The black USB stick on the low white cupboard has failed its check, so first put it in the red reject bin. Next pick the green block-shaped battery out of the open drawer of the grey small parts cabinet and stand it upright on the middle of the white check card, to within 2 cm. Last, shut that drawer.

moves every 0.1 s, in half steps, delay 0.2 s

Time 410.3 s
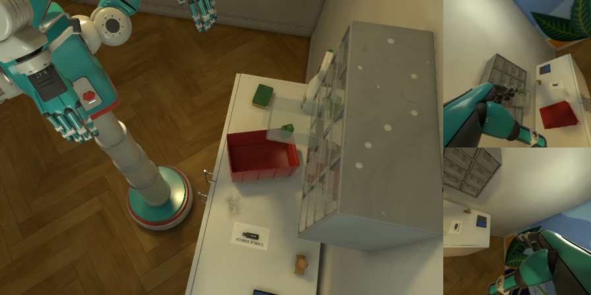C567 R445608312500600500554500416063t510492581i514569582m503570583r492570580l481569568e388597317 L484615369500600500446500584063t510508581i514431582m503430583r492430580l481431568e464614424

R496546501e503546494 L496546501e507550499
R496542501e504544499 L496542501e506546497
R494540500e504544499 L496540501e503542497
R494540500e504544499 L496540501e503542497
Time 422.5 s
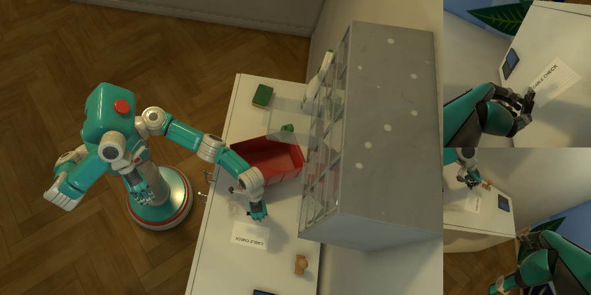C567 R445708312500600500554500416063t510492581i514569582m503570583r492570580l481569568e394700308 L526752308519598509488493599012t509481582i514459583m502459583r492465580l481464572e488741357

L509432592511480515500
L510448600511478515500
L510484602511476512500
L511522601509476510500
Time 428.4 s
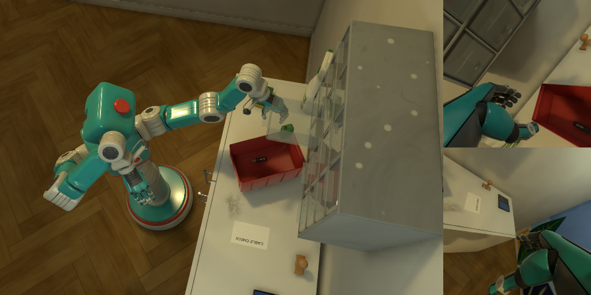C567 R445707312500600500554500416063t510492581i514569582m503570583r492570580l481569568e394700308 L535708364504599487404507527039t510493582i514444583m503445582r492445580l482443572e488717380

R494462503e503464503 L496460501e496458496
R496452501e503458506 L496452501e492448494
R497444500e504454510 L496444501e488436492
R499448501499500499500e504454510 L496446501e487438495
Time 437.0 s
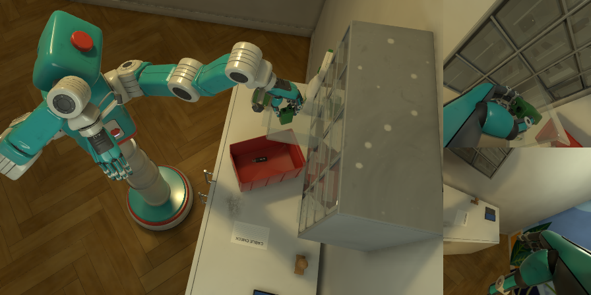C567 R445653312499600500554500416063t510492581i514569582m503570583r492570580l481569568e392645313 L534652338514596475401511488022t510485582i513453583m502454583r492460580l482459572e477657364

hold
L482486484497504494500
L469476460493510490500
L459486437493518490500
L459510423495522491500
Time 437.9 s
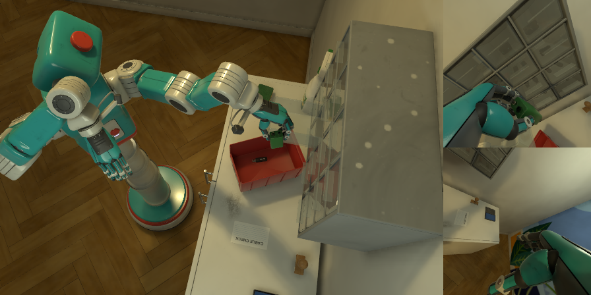C567 R445653312499600500554500416063t510492581i514569582m503570583r492570580l481569568e392645313 L525657317515594469402518507021t510485582i513453583m502454583r492460580l482459572e477668355

L488598460506520503500
L489598461506518503500
L490600463506518503500
L492602464506520503500
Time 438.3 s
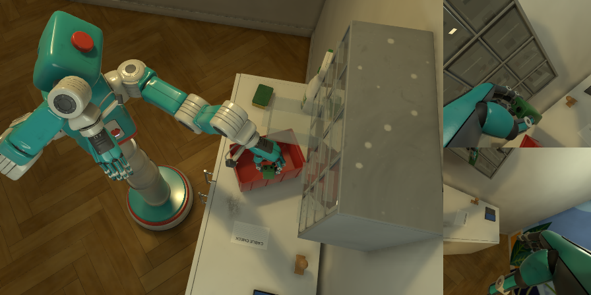C567 R445653312499600500554500416063t510492581i514569582m503570583r492570580l481569568e392645313 L524678308509595471404516523021t510485582i513453583m502454583r492460580l482459572e479684353

L490602466506520503500e498548504
L492600467507518505500e493538501
L492600467508518503500
L490602466507518502500
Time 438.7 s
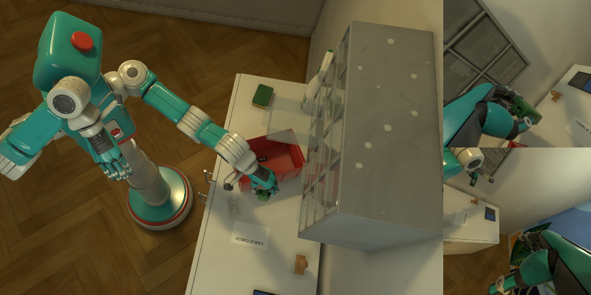C567 R445653312499600500554500416063t510492581i514569582m503570583r492570580l481569568e392645313 L523697301503597474407512535021t510485582i513453583m502454583r492460580l482459572e478696353

L492600467507516502500
L493594469506516503500
L494576476504514502500
L492558483503510500500
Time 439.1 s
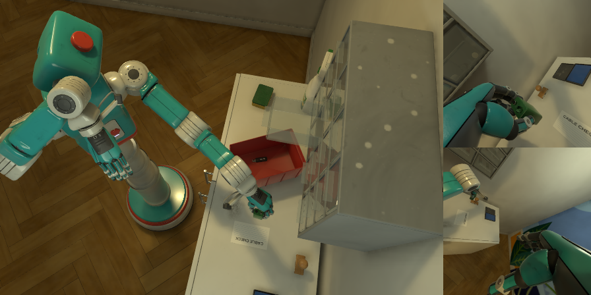C567 R445653312499600500554500416063t510492581i514569582m503570583r492570580l481569568e392645313 L522721292497598480413507548021t510485582i513453583m502454583r492460580l482459572e475700351

L492536491503506500500t500483495m501507498
L490514501
hold
hold
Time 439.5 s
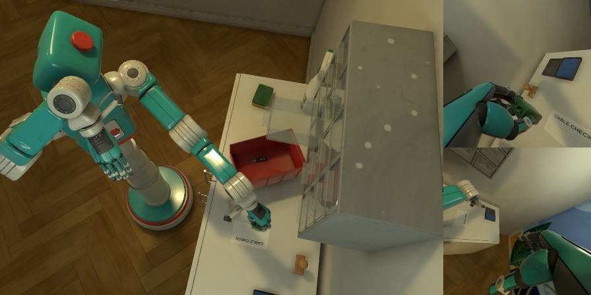C567 R445653312499600500554500416063t510492581i514569582m503570583r492570580l481569568e392645313 L522730289496598482415506553022t510485582i513453583m503454583r492460580l482459572e473692346

hold
hold
L493498507
R496508501e503510497 L493504507e499506499
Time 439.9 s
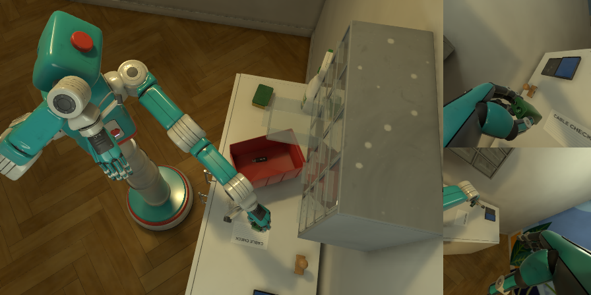C567 R445653312499600500554500416063t510492581i514569582m503570583r492570580l481569568e392645313 L522730289496598482415506553022t509485582i513453583m503454583r492460580l482459572e473693346

R496520501e504522496 L491516505e500526500
R497532500e504536496 L491530505e503550503
R497542500e503544494 L493542507e503560503
R496552501e500550489 L493550507t502483495e500558500
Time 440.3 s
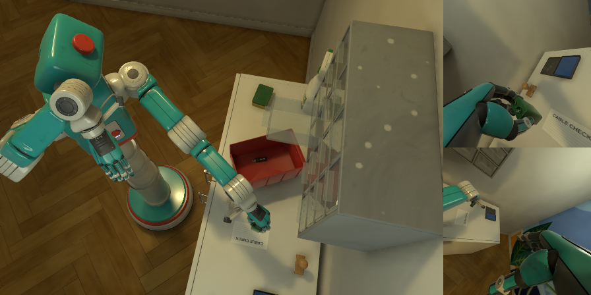C567 R445658312499600500554500416063t510492581i514569582m503570583r492570580l481569568e392649312 L522736289496598482415506553022t509485582i513453583m503454583r492460580l482459572e473698346

R496552501e500548489 L491550505e500554500
R496546501e502546493 L491542505e500552500
R496540501e503544494 L493540507e501552499
R496538501e504544496 L493536507e501550499
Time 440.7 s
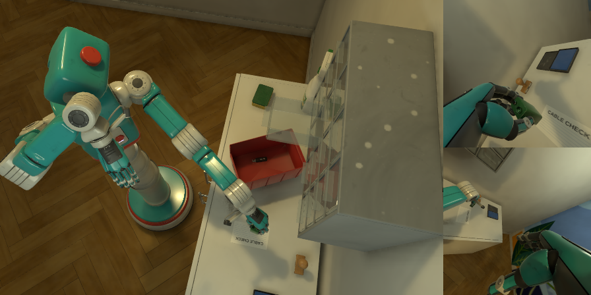C567 R445669311499600500554500416063t510492581i514569582m503570583r492570580l481569568e392659311 L522746289496598482415506553022t509485582i513453583m503454583r492460580l482459572e473711347

R496540501e504544496 L493538507e503548500
R496542501e503544494 L493538504e501546499
R496542501e503544494 L493540504t503483495e500548497
R496540501e504544496 L493538504e500548497
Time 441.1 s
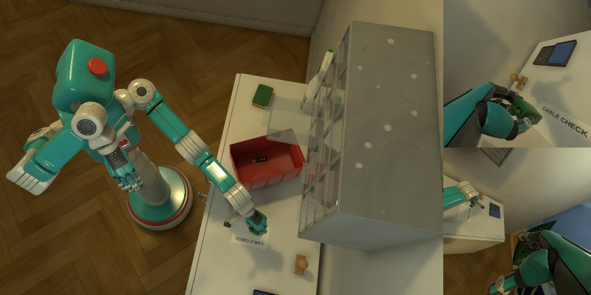C567 R445676311499600500554500416063t510492581i514569582m503570583r492570580l481569568e392667310 L522754289496598482415506553022t509485582i513453583m503454583r492460580l482459572e474722347

R496538501e504544496 L494536505e501548499
R496540501e503546494 L494538505e501548499
R496540501e503544494 L494538505e501548499
R496540501e503544494 L494538505e500546497
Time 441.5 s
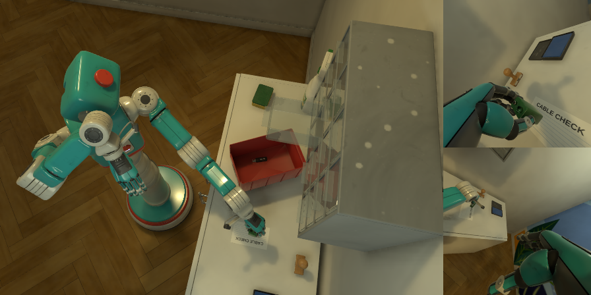C567 R445685311499600500554500416063t510492581i514569582m503570583r492570580l481569568e393676309 L522763289496598482415506553022t511485582i513453583m503454583r492460580l482459572e474733347

R494536503e504542496 L494534505e502544496
R494528503e504538502 L494524503e502542496
Re504524504 L496510504e502524496
hold
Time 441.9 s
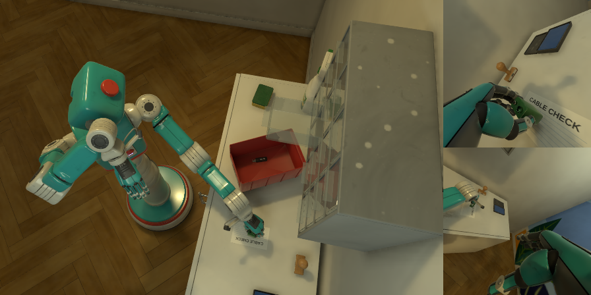C567 R445693312499600500554500416063t510492581i514569582m503570583r492570580l481569568e393685309 L522771289496598482415506553022t511485582i513453583m503454583r492460580l482459572e474744347

R497500503
hold
hold
L494498503
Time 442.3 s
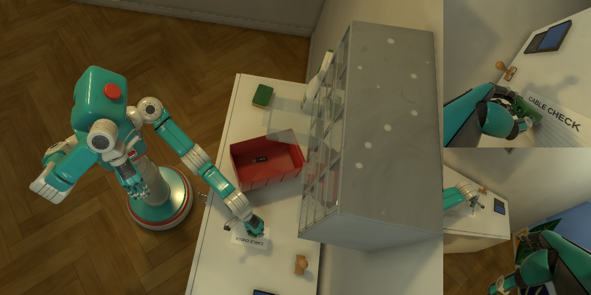C567 R445693312499600500554500416063t510492581i514569582m503570583r492570580l481569568e393685310 L522770289496598482415506553022t511485582i513453583m503454583r492460580l482459572e474745347

R496500501 L493500504t500482495
L490512507499502499500
L488524508497502497500
L491526508
L494520505
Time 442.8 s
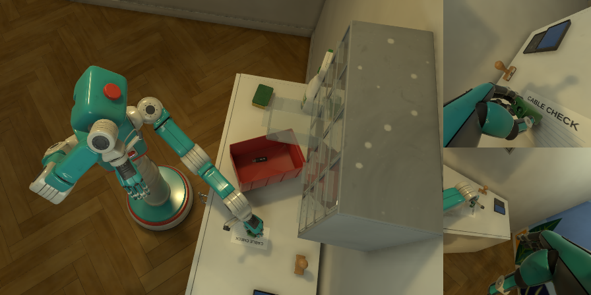C567 R445693312499600500554500416063t510492581i514569582m503570583r492570580l481569568e393685310 L521773290497598481416507553022t510485582i513453583m503454583r492460580l482459572e474748349

L496512504
hold
hold
Lt501487497i500507499m500505499
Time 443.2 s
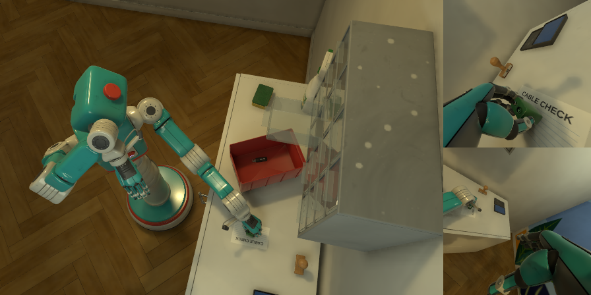C567 R445693312499600500554500416063t510492581i514569582m503570583r492570580l481569568e393685310 L521776290497598481416508553022t510485582i513453583m503454583r492460580l482459572e473750349

Lt500496500i500502500m500502500
Lt500501500i500499500m500499500r500499500l500499500
Lt500504500i500497500m500497500r500496500l500496500
Lt500506499i500495499m500495499r500493500l500494500
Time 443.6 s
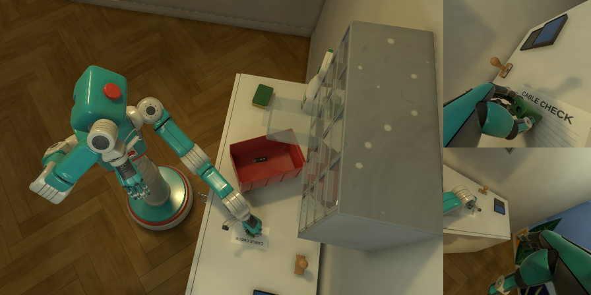C567 R445693312499600500554500416063t510492581i514569582m503570583r492570580l481569568e393685310 L521776290497598481416508553024t510486582i513452583m503453584r492460580l482459572e473750349

Lt500509499i500491499m500491499r500485500l500487500
Lt500506500i500495500m500493500l500488500
Lt500503500m500496500
Ll500496499
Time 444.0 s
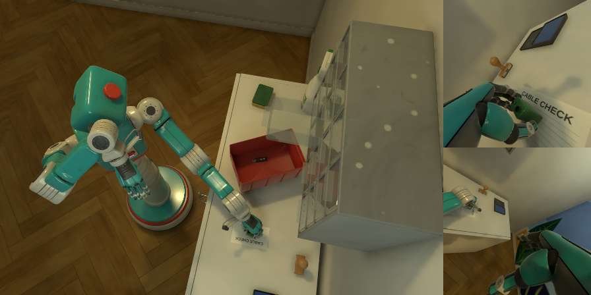C567 R445693312499600500554500416063t510492581i514569582m503570583r492570580l481569568e393685310 L521776290497598481416508553040t510494582i514444582m503445583r492447580l482447573e473750349

Lt500499500
hold
Ll500499500
L494492503
L494474503
L495452507500498497500
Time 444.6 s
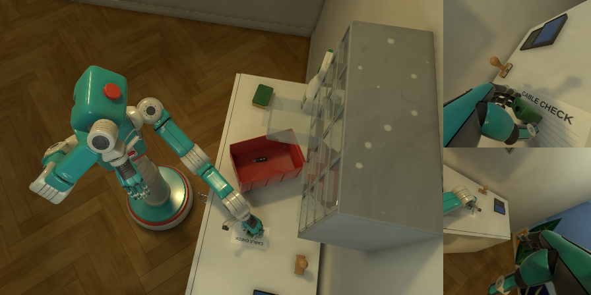C567 R445693312499600500554500416063t510492581i514569582m503570583r492570580l481569568e393685310 L521776290497598481416508553040t510494582i513444583m503444583r492444580l482442572e473750349

L489432521496494490500
L484416536491490481500
L479406549488488473500
L476404557489486470500
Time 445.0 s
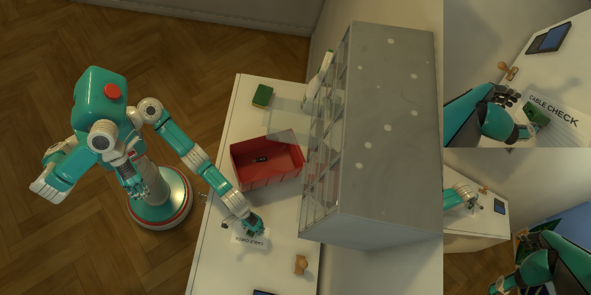C567 R445693312499600500554500416063t510492581i514569582m503570583r492570580l481569568e393685310 L519763294505597478415515550039t510494582i513445583m503444583r492444580l482442572e474752352

L476402560487484468500
L478400558487484468500
L478400558489484467500
L478402558490486466500
